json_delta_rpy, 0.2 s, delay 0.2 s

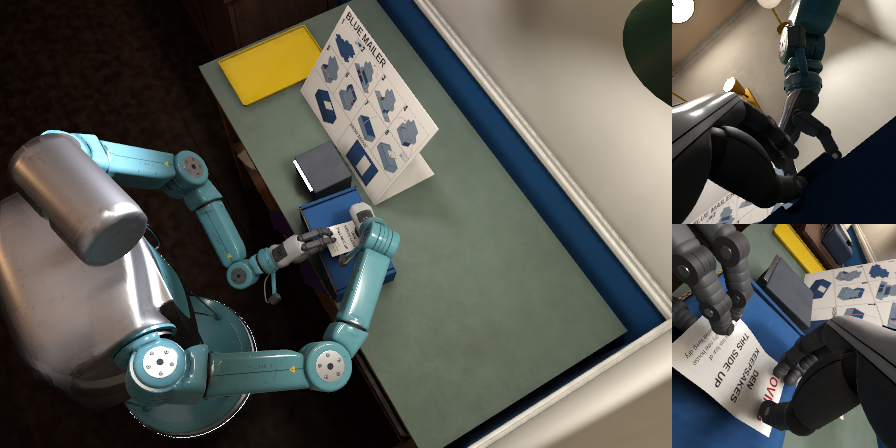R 593 -102 92, 12 -2 -99, 25 97 1, 28, tips 15 26 123, 21 69 124, 4 70 125. L 501 -89 107, 95 -14 -27, -27 4 -96, 19, tips 14 -27 125, 22 -61 126, 4 -61 125. Base. Camera 250 -521 1407, 21 33 -92, 86 -51 1

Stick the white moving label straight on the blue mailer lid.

{"right": {"grip": 0.34, "thumb": {"thumb_x": 0.0, "thumb_y": -1.2, "thumb_z": -0.9}}, "left": {"position": {"x": -12.1, "y": 1.3, "z": 1.0}, "grip": 0.17, "thumb": {"thumb_x": 0.5, "thumb_y": -2.1, "thumb_z": -0.5}}}
